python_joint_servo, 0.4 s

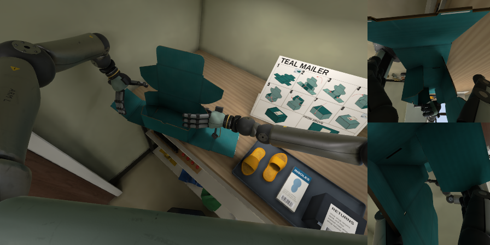R joints 63 44 -106 94 15 18 -4, 575 9 926, 33 93 -17, -85 38 38, 126, tips 0 -74 145, 23 77 145, 0 76 146, -23 75 146. L joints 93 29 -128 43 -60 54 -93, 650 306 905, -10 -43 -89, 90 -42 10, 126, tips 0 97 129, 23 -95 133, 0 -95 133, -23 -95 133. Torso joints 765. Base. Head 6 54. Camera 127 7 1481, 58 6 -82, 10 -99 0
right.servo_j([1.099, 0.762, -1.847, 1.634, 0.269, 0.316, -0.067])
right.gripper.move(0.126)
right.move_thumb(0.000, -0.074, 0.145)
right.move_index(0.023, 0.077, 0.145)
right.move_middle(0.000, 0.076, 0.146)
right.move_ring(-0.023, 0.075, 0.146)
left.servo_j([1.619, 0.508, -2.234, 0.755, -1.044, 0.941, -1.627])
left.gripper.move(0.126)
left.move_thumb(0.000, 0.097, 0.129)
left.move_index(0.023, -0.095, 0.133)
left.move_middle(0.000, -0.095, 0.133)
left.move_ring(-0.023, -0.095, 0.133)
torso.move(0.765)
base.move(0.000, 0.000, 0.000)
head.move(0.100, 0.951)

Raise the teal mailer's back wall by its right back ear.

right.servo_j([1.076, 0.753, -1.859, 1.623, 0.297, 0.309, -0.121])
right.move_thumb(0.000, -0.072, 0.147)
right.move_index(0.023, 0.069, 0.148)
right.move_ring(-0.023, 0.076, 0.146)
left.servo_j([1.572, 0.662, -2.013, 0.940, -1.063, 0.762, -1.458])
left.move_thumb(0.000, 0.096, 0.130)
left.move_index(0.023, -0.093, 0.134)
left.move_middle(0.000, -0.093, 0.134)
left.move_ring(-0.023, -0.093, 0.134)
torso.move(0.764)
head.move(0.098, 0.950)
